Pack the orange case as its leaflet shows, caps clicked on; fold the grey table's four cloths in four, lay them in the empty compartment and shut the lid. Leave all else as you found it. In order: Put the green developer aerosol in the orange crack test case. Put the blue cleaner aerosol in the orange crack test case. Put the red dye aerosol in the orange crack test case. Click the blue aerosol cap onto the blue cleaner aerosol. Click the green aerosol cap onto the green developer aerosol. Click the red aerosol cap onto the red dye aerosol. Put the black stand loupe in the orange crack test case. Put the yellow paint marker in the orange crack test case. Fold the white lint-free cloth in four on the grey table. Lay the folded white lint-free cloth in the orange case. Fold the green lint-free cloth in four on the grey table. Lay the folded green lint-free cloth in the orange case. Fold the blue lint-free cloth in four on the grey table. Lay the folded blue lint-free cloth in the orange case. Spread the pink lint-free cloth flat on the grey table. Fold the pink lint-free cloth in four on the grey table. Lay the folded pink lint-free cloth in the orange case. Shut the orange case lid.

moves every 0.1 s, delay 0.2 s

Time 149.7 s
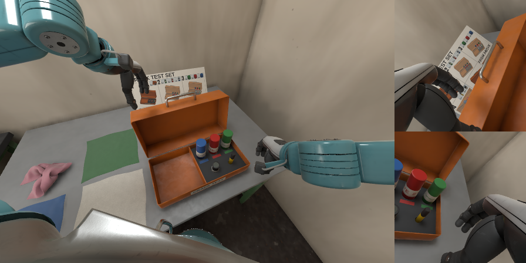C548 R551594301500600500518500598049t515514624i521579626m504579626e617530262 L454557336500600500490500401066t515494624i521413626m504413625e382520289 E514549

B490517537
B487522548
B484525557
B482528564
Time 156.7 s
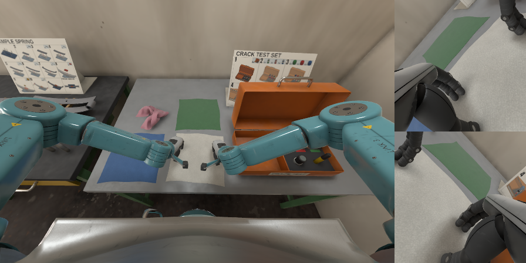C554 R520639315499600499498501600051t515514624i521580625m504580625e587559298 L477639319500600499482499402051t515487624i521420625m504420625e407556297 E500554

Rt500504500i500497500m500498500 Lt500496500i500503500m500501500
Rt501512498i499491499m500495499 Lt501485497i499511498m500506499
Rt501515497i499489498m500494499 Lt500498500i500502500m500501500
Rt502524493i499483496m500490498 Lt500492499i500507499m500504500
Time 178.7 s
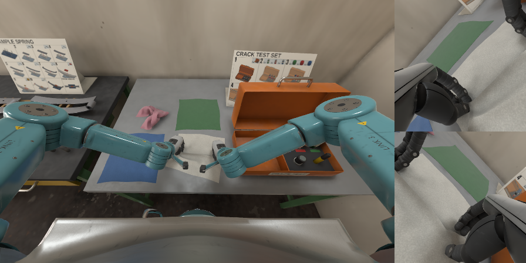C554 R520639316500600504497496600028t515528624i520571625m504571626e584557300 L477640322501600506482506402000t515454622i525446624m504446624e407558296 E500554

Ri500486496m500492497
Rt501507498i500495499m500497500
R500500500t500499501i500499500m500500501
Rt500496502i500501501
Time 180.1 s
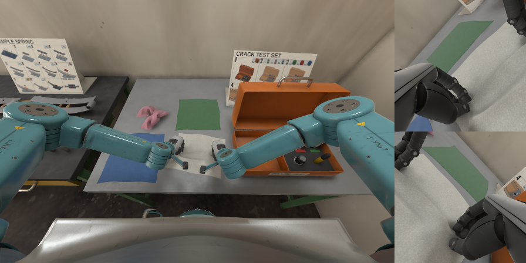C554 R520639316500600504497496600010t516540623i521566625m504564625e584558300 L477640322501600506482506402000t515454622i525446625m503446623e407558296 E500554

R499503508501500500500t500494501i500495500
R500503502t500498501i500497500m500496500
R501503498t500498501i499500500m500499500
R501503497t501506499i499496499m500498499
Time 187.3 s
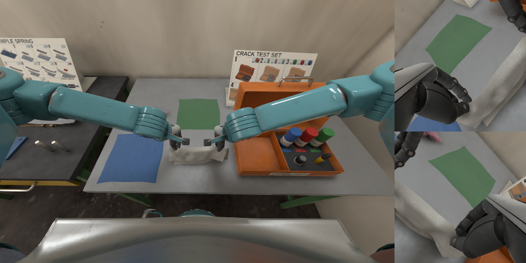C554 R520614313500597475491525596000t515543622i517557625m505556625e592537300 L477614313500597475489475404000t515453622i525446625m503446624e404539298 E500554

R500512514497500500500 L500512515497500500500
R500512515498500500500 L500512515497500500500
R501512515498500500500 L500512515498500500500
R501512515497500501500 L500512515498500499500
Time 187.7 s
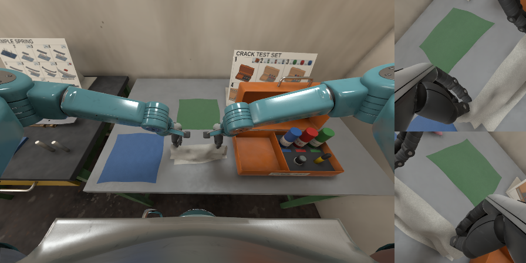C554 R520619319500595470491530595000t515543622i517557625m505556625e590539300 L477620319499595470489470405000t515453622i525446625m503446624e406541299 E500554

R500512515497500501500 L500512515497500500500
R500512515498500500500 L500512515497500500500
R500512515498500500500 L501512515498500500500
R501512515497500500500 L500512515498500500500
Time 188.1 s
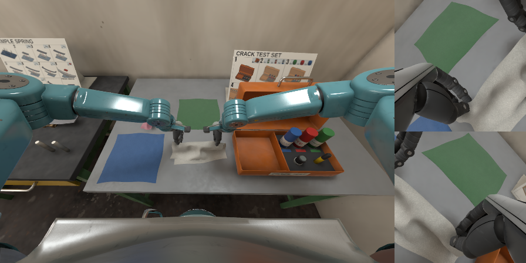C554 R520625325499594466490534594000t516543622i517557625m505556625e588542301 L477625326499594466488466407000t515453622i525446625m503446624e408544300 E500554

R500512515497500500500 L500512514497500500500
R500512515498500500500 L500512515
R500511515498500500500 L500511515498499500500e511504503
R501511515498500500500 L500511515498500500500
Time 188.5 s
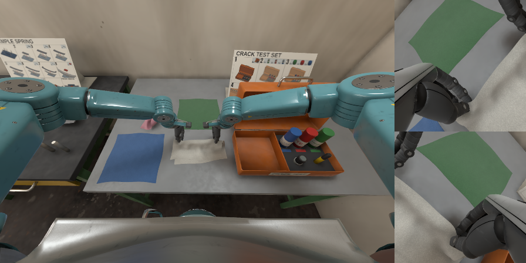C554 R520630331500592462490538592000t516543622i517557625m505556625e585545302 L477630332499592462488462408000t515453622i525446625m503446624e412547301 E500554

R501511514 L500510515498500500500
R500509513499500500500 L500510513
R500507511 L500507511
R500506508499500500500 L500506507500500500500
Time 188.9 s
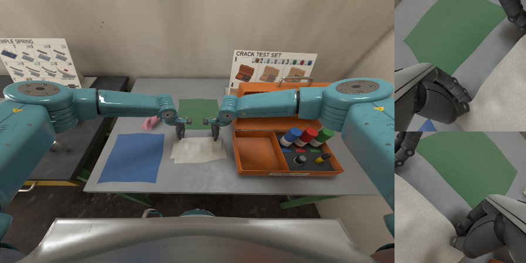C554 R520635337500591459490541591000t516543622i517557625m505556625e581548303 L477635338500591458489459410000t515453622i525446625m503446624e417550302 E500554

L500503504
L500501502500500500500
hold
hold
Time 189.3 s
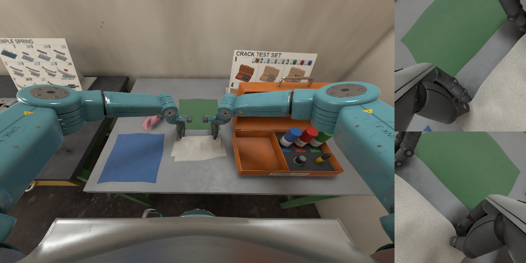C554 R520637341500590457490542590000t516543622i517557625m505556625e578550303 L477637341500591458489458410000t515453622i525446625m503446624e419552302 E500554

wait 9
Rt502516492i503486494m500495497 Lt502486492i495512494m501502498
R500499500t500497500i503500499m500506500 L500499500t501506500i497497499m501491501
Rt499482502i503513501m500514501 Lt500522503i499485501m501484502
Rt498478502i501516501m500515501 Lt501526503i499483501m501483502
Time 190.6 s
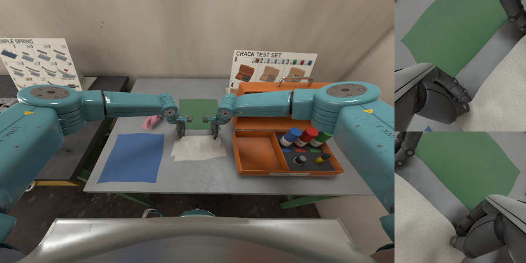C554 R520637341500591458490542590000t516543622i518557625m504556625e578550303 L477637342500591458489458410000t515453622i524445625m503446623e419552302 E500554

Lt500521502i499485501m500489501
Rt500492500i500505500m500504500 Lt500509500i499494500m500496500
Rt500498500 Lt500502500i500499500
Li500501500
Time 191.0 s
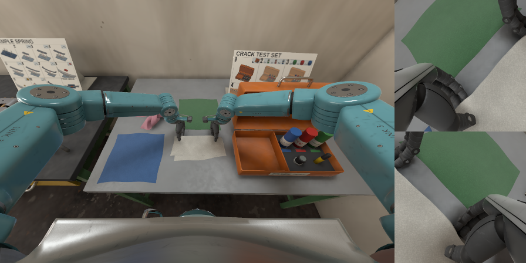C554 R520637341500591458490542590033t515524624i521571625m504571626e578550303 L477637341500591458489458410033t515476624i522429625m504429625e419552302 E500554

hold
R500499500 L500499500
hold
R500499500 L500498500
R500499500
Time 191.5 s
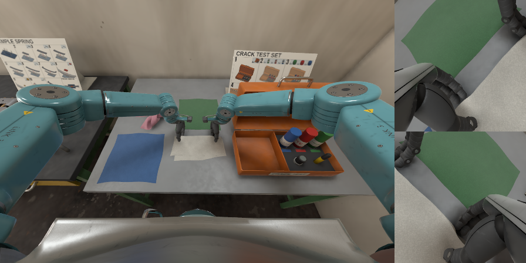C554 R520636341500591458490542590036t515521624i521572625m504572625e578550303 L477636341500591458489458410035t515479624i521428625m504428625e419552302 E500554

L500499500
R500499500
hold
hold
hold
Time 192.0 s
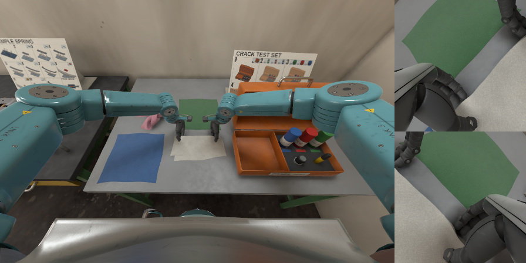C554 R520636341500591458490542590036t515521624i521572625m504572625e578550303 L477636341500591458489458410035t515479624i521428625m504428625e419551302 E500554

hold
R500496502501500500500 L500495502
R500491505502500500500 L500490504501500500500
R500485507502500500500 L500485507503500500500
R501481507503500500500e503486502 L500482507504500500500
R501477505506500500500 L499478505505500500500
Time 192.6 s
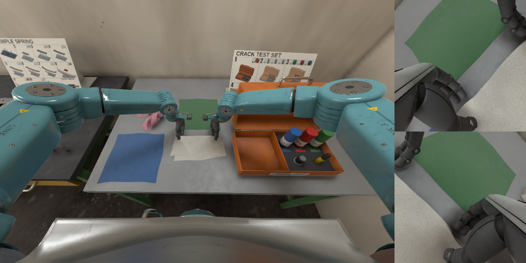C554 R520633342500591459490540591036t515521624i521572625m504572625e579549303 L477633343500591459489459409035t515479624i521428625m504428625e419550303 E500554

R502475501508500500500 L498475501507500500500e489482499
R502475496509500500500 L497474496510500500500e485480497
R503475493510500500500 L497475492511500500500e483482496
R503477491511500500500 L497478491510500500500
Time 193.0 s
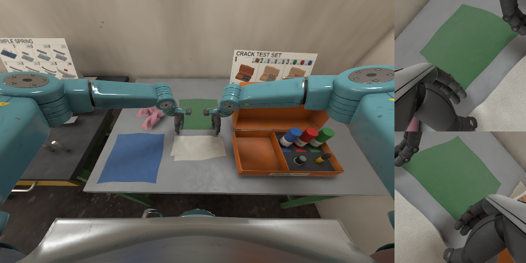C554 R521624344500595468490532594036t515521624i521572625m504572625e582542303 L477624344500595468489468406035t515479624i521428625m504428625e415545302 E500554

R503479492510500500500 L497479492509500500500
R502483493507500500500 L497483494508500500500
R502488495505500500500 L498488495506500500500
R501494497503500500500 L499494497
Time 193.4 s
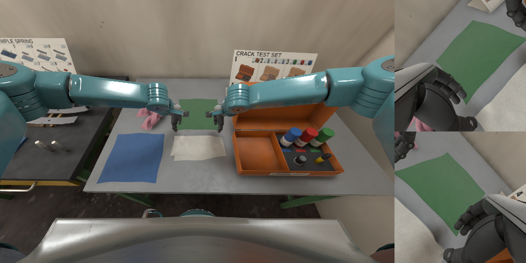C554 R522614341500598483490517598036t515521624i521572625m504572625e588536301 L475614342500598482489483402035t515479624i521428625m504428625e408538300 E500554

hold
L500500500
hold
hold
R499504494 L500504494
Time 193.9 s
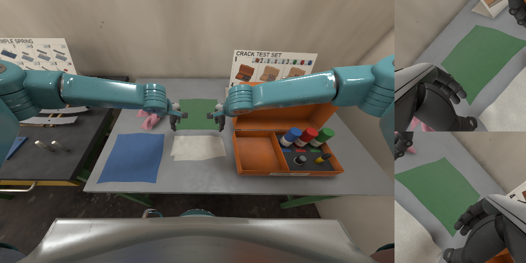C554 R522612340500599486490514599036t515521624i521572625m504572625e590534300 L475612341500599486489486402035t515479624i521428625m504428625e406537299 E500554

R498509488 L500509488501501500500
R498514481501499499500 L501514480
R497518476502499499500 L501517475501501500500e498509498
R496521472502499500500 L501520471502501500500e498512498
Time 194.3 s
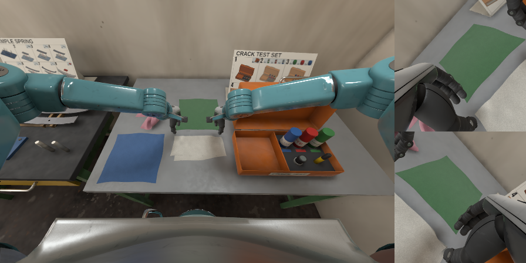C554 R522614337500599487490513599036t515521624i521572625m504572625e590535300 L475614337500599487488487402035t515479624i521428625m504428625e406538299 E500554

R496522470502499500500 L501522469502501500500e499515498
R496523470502499500500 L501523468502501500500
R496522471502498500500 L501522470502502501500
R497522477 L501522476
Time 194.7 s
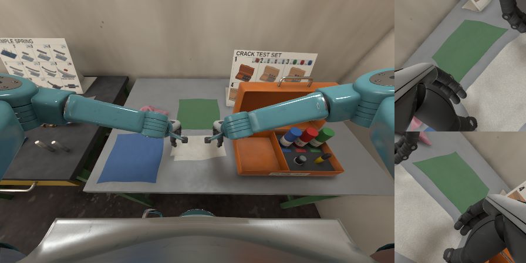C554 R521623325501599490489510599036t515521624i521572625m504572625e590541300 L475623325499599489487490401035t515479624i521428625m504428625e405543298 E500554

R498520485 L501521484
R499519493500500499500 L501519492
R500516498 L500517497
R500512500 L500512499e503505500
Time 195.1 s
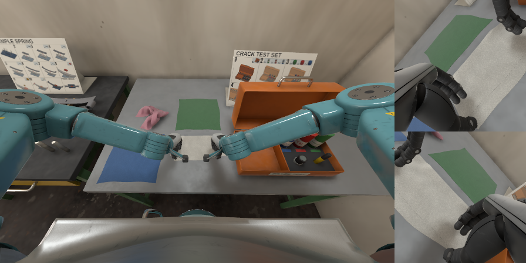C554 R519632317501600491487509599036t515521624i521572625m504572625e589549300 L476632316499600491485491402035t515479624i521428625m504428625e405551297 E500554

R500508500 L500508500
R500506500 L500506501
R500505500 L500505500
R500504500 L500504500
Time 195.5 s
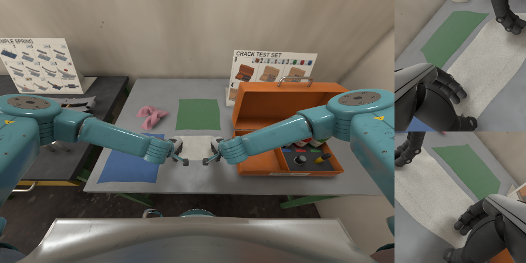C554 R519637317501600491487509599036t515521624i521572625m504572625e587552300 L476637316499600491485491402035t515479624i521428625m504428625e406554297 E500554

hold
R500501500 L500501500
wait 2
R501500500 L501501499
R502500499i500499500 L502501497
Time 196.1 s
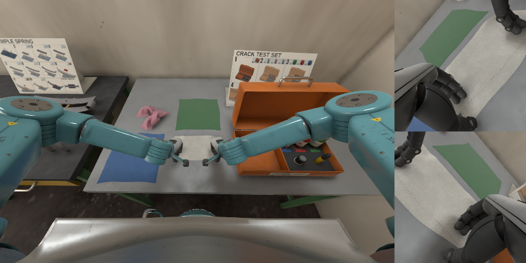C554 R519638317501600491487509599036t515521624i521572625m504572625e587553299 L476638316499600491485491402035t515479624i521428625m504428625e407555297 E500554

R503501499 L503500496
R504501499 L504500495i500499500
R505500498 L504500494
R505500498 L505500493
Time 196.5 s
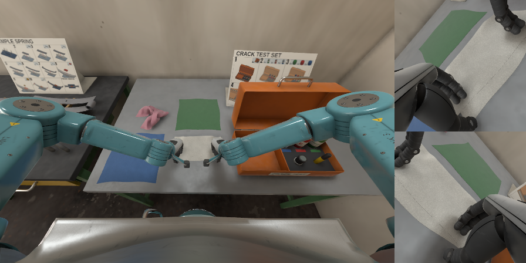C554 R520638316501600491487509599035t515521624i521572625m504572625e588553299 L477638315499600491485491402035t515479624i521429625m504428625e407556297 E500554

R505500498i500501500 L505501494
R505500498 L505501494
R504500498m499500500 L504500494
R504501499 L504500494
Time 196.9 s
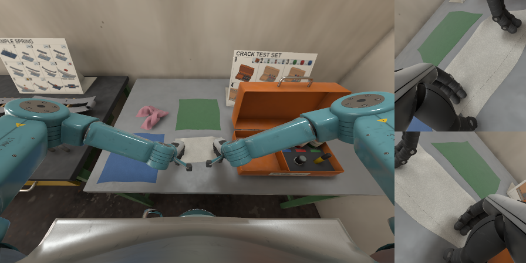C554 R522638315501600491487509599035t515521624i521572625m504572625e589553298 L479638312499600491485491402036t515479624i521428625m504428625e409557297 E500554

R503501499 L503500496i500501500
R503500499 L503500497
Rm501500500
hold
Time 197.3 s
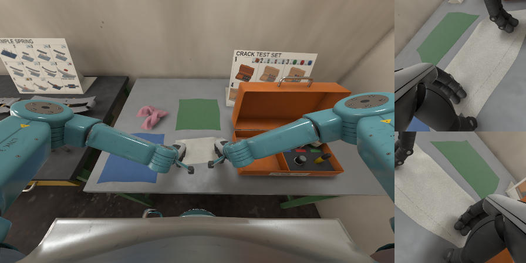C554 R524638315501600491487509599035t515521624i521572625m504572625e591553298 L480638310499600491485491402035t515479624i521428625m504428625e410558297 E500554

hold
R500495500 L500494500
R499490500t500497500i500503500m500504500 L500488501501501500500t500503500i499497500m500497500e497491502
R498487500500497500500t500495500i500505500m500505500 L499487504501505500500t500505500i500495500m500495500e496486502
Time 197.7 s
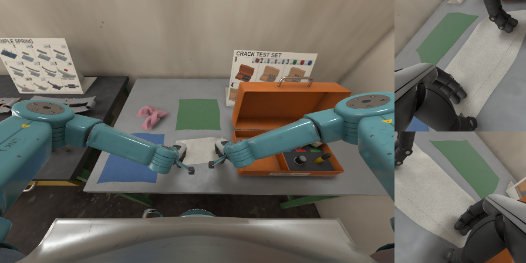C554 R524638315501600491487509599035t515521624i521572625m504572625e591553298 L481638310499600491485491402035t515479624i521428625m504428625e410558297 E500554

R496488499501494501500 L499489506500509499500e493485501
R494490499501490501500 L499491509500513499500e490485500
R494491499501487501500 L499492510501515499500e489485499
R494492499501486501500 L498493511501517499500e489484498
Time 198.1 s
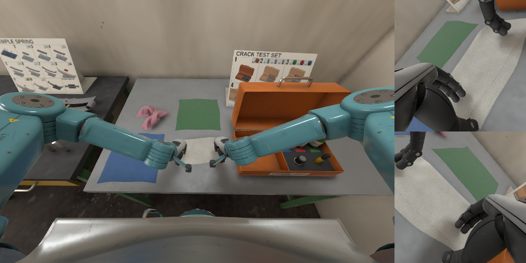C554 R523633314501600492481508598044t515517624i521577625m504577625e592550298 L480633312499600492476492403044t515483624i521424625m504424625e409554298 E500554

R493492499501486501500 L498493512501517499500e490484498
R492493499501486500500 L499493512501517499500e491485498
R492492499501486501500 L499493512501517499500e493484499
R493492498501486501500e506498497 L499493512501517499500e495483500
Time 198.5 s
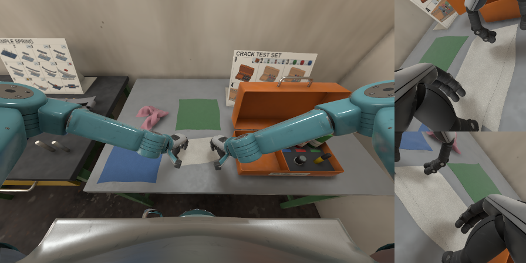C554 R520630314502600494462506592045t515517624i521577625m504577625e594546298 L480630316498600494453494412045t515483624i521424625m504423625e404547298 E500554

R494493499501487501500e507499497 L499493511501516499500e497482500
R493493499501487501500e505499497 L498493511501516499500
R492492499501486501500e505499497 L498494511501517499500e500483500
R492493498501486501500e504497498 L498494511501517499500e501485501
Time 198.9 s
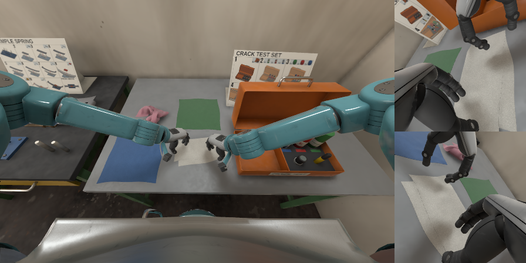C554 R517626314502600496444504583045t515517624i521577625m504577625e595543297 L479627321498600496433496426045t515483624i521424625m504423625e402540297 E500554

R493492499501486501500e503496499 L499493511501517499500e504484502
R493492499501486501500e503497499 L499493511500517499500e509479503
R493493499501487501500e501495500 L499493511500516499500e517473506
R495495500501490501500e499493501 L499495509501513499500
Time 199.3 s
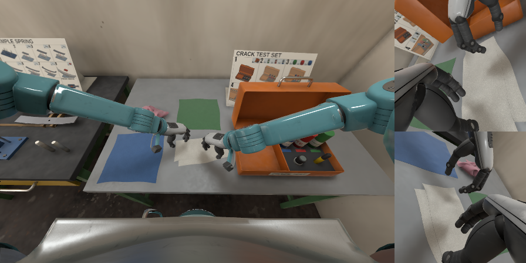C554 R514623313501600498428502569045t515517624i521577625m504577625e597542297 L479624326499600498416498445045t515483624i521424625m504423625e403533298 E500554

R497496500501492500500e498493501 L499496508501509499500e520477507
R497497499500494500500 L499497508502506500500e505496501
R497497499500495501500 L499497506501506500500e486514496
R497497500500495501500 L498498503500507500500e479525494
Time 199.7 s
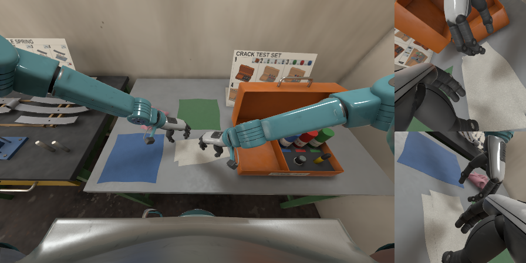C554 R512621313501600500419501558045t515517624i521577625m504577625e597540297 L478622330500600499408500460045t515483624i521424625m504423625e410523300 E500554

R497496500501494500500e499496501 L499497503500508500500
R497498499e499499501 L500498502500506500500
R499499500500498500500
R500500500
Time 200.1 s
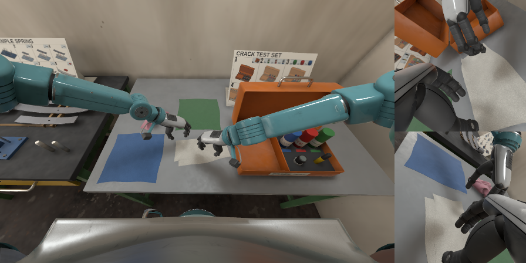C554 R511620313500600500414500552045t515517624i521577625m504577625e596538297 L478621332500600500405500469045t515483624i521424625m504423625e404530298 E500554

hold
hold
hold
R500500499498502500500
R499501498496504501500
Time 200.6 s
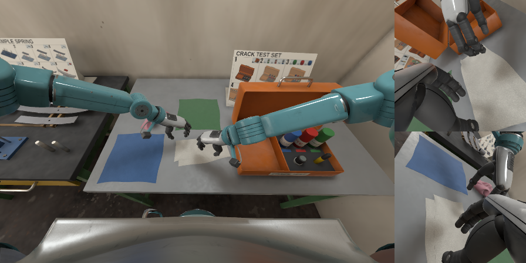C554 R510620313500600500414500551045t515517624i521577625m504577625e596538297 L478621332500600500405500470045t515483624i521424625m504423625e403531298 E500554

R499502496493507502500
R499503494489511503500e499499501
R498503492485514503500e497497502
R497502490483518503500e497497502
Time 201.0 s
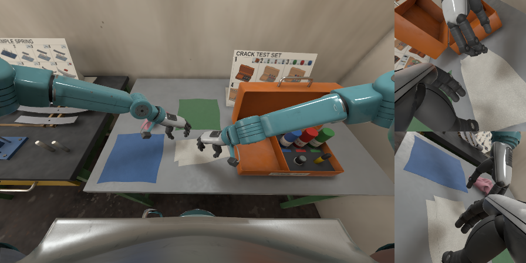C554 R510620311498600492418503557045t515517624i521577625m504577625e596538297 L478621332500600500405500470045t515483624i521424625m504423625e403531298 E500554

R496502489480522504500e496497502
R496503489477525504500e495496503
R495502490474528504500e495496503
R494501491472532503500e495497503
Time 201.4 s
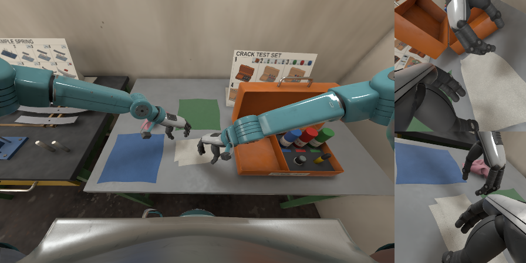C554 R508621306487594468437517576045t515517624i521577625m504577625e595537298 L478621332500600500405500470045t515483624i521424625m504423625e403532298 E500554

R493499492470536502500e492495504
R493499494469539501500e492494504
R492499497468542501500e491494504
R492499500467545500500e491494504
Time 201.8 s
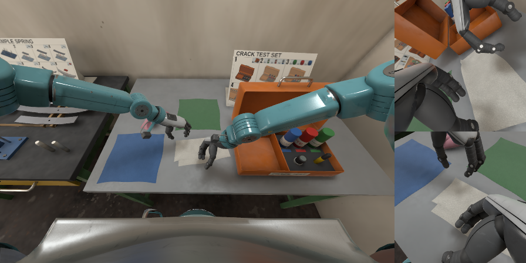C554 R505620301461574445476550583045t515517624i521577625m504577625e592535300 L478621332500600500405500470045t515483624i521424625m504423625e403531298 E500554

R493499503466548498500e491494504
R494500506465550496500e493496503
R496501508464551495500e492496503
R498503509464552494500e489493504
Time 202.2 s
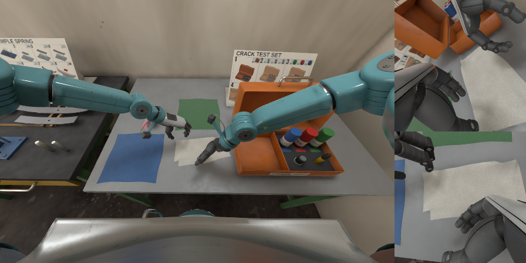C554 R500619302426548454524584549045t515517624i521577625m504577625e588533301 L478621332500600500405500470045t515483624i521424625m504423625e403531298 E500554

R499504511465553493500e489493504
R501504511465554492500e491493503
R503505511465554492500e490493503
R505505510466554491500e489493503
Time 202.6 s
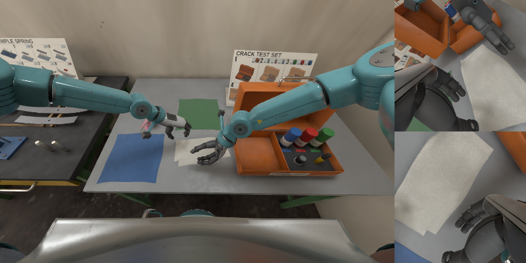C554 R499620308409542497541587473045t515517624i521577625m504577625e584531303 L478621332500600500405500470045t515483624i521424625m504423625e403531298 E500554

R505505509467553491500e492494502
R505505507467551491500e491495502
R505504506468550492500
R504502505470548492500
